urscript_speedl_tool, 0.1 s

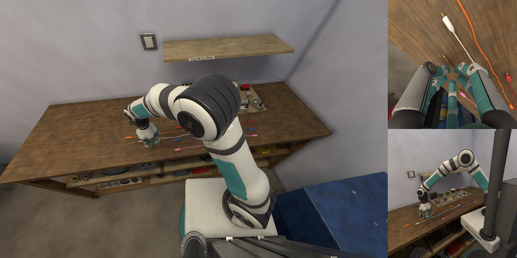R -239 651 380, 2 100 1, 99 -2 16, 23, tips 0 -20 146, 19 -6 147, 12 15 146, -11 16 147, -19 -6 147. Base. Camera 723, 0 81 58, 100 0 0

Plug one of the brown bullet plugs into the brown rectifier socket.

speedl(in_tool([0.000, 0.000, 0.000, 0.00, 0.00, 0.00]), a=5)
rq_move(195)
set_thumb([0.000, -0.029, 0.000])
set_index([0.000, 0.000, 0.000])
set_middle([0.000, 0.000, 0.000])
set_ring([0.000, 0.000, 0.000])
set_little([0.000, 0.000, 0.000])
set_base([0.000, 0.000, 0.00])
